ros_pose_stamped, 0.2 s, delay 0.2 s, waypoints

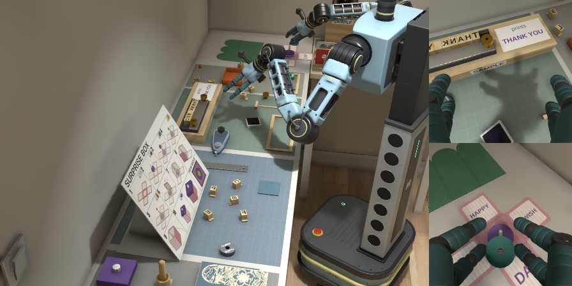R 594 -321 99, 66 -11 -74, -16 -99 0, 31, tips 19 -24 131, 19 23 131, -19 24 131, -19 -25 131. L 471 291 152, 64 9 -77, 14 -99 0, 112, tips 19 66 131, 19 -66 131, -19 -66 131, -19 66 131. Base. Camera -644 1845 1208, 51 -64 -57, -79 -62 0
right_pose: {position: {x: 0.5942, y: -0.3212, z: 0.0987}, orientation: {x: 0.930, y: -0.075, z: 0.358, w: 0.030}}
right_gripper: {position: 0.0309}
right_thumb: {thumb_x: 0.0186, thumb_y: -0.0239, thumb_z: 0.1312}
right_index: {index_x: 0.0186, index_y: 0.0232, index_z: 0.1310}
right_middle: {middle_x: -0.0186, middle_y: 0.0244, middle_z: 0.1309}
right_ring: {ring_x: -0.0186, ring_y: -0.0248, ring_z: 0.1312}
left_pose: {position: {x: 0.4712, y: 0.2911, z: 0.1517}, orientation: {x: -0.937, y: -0.067, z: -0.341, w: 0.022}}
left_gripper: {position: 0.1117}
left_thumb: {thumb_x: 0.0186, thumb_y: 0.0661, thumb_z: 0.1311}
left_index: {index_x: 0.0186, index_y: -0.0661, index_z: 0.1310}
left_middle: {middle_x: -0.0186, middle_y: -0.0661, middle_z: 0.1310}
left_ring: {ring_x: -0.0186, ring_y: 0.0661, ring_z: 0.1310}
base: {forward: 0.0000, left: 0.0000, turn_left: 0.000}

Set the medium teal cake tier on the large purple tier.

right_pose: {position: {x: 0.6235, y: -0.3261, z: 0.0927}, orientation: {x: 0.931, y: -0.065, z: 0.358, w: 0.028}}
right_gripper: {position: 0.0311}
right_thumb: {thumb_x: 0.0186, thumb_y: -0.0241, thumb_z: 0.1312}
right_index: {index_x: 0.0186, index_y: 0.0234, index_z: 0.1311}
right_middle: {middle_x: -0.0186, middle_y: 0.0165, middle_z: 0.1290}
right_ring: {ring_x: -0.0186, ring_y: -0.0159, ring_z: 0.1293}
left_pose: {position: {x: 0.4712, y: 0.2911, z: 0.1517}, orientation: {x: -0.937, y: -0.062, z: -0.343, w: 0.019}}
base: {forward: -0.0001, left: 0.0003, turn_left: 0.000}
